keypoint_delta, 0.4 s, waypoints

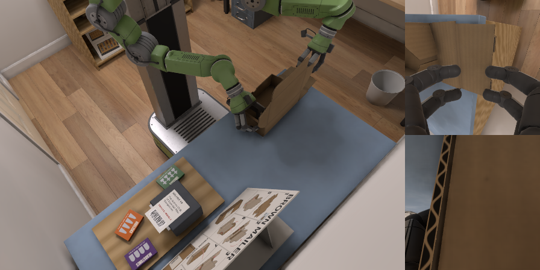R 118 917 574, 47 66 -58, 73 7 68, 5, tips 18 -9 128, 18 12 126, -18 12 128, -18 -10 129. L 331 907 828, -38 85 -36, 62 52 58, 30, tips 18 23 131, 18 -23 131, -18 -23 131, -18 23 131. Base. Camera 939, -8 85 52, 100 9 0

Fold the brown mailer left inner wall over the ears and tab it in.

R494513497504497500497496493t500510493i500489493m500483488r500519487 L507519506491493491499495498t500500499i500500500m500500500r500500500 B500500501
